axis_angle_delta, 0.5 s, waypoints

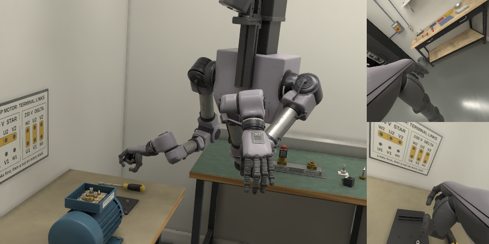R 243 -437 174, 27 -27 -92, -4 -96 27, 10, tips 15 29 108, 22 64 109, 5 43 74, -11 40 66, -27 37 59. L 564 263 422, 0 0 -100, -80 -61 0, 96, tips 15 12 123, 26 -105 124, 5 -106 125, -16 -106 122, -40 -102 103. Base. Camera 1650 746 883, -81 -53 -26, -56 83 7

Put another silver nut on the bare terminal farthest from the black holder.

right position: -3.7 -1.2 -12.6; rotation: 0.65 0.72 0.23 21.5; gripper: 1.0; thumb: 0.0 0.0 0.0; index: 0.0 0.0 0.0; middle: 0.0 0.0 0.0; ring: 0.0 0.0 -0.1; little: 0.0 0.0 0.0
left position: 0.0 0.0 0.0; rotation: 0.51 -0.79 0.35 0.1
base: 0.0 0.0 0.0
